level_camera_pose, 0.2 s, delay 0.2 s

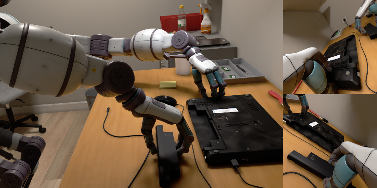R 31 433 632, 1 100 0, 100 -1 -1, 48, tips 22 23 153, 30 91 155, 6 92 154. L 224 423 935, 16 95 -26, -46 30 83, 39, tips 21 -27 153, 30 -85 154, 6 -87 154. Camera 465, -4 39 92, 100 9 0
R508608408501600500600499499048t500500500i500500500m500500500 L556606484516595474454530583039t500500500i500500500m500500500

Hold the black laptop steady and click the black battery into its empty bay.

R516595416519598500598481499032t503531493i500480495m501489497 L556607484515596475454530584024t501495499i500502500m500503500
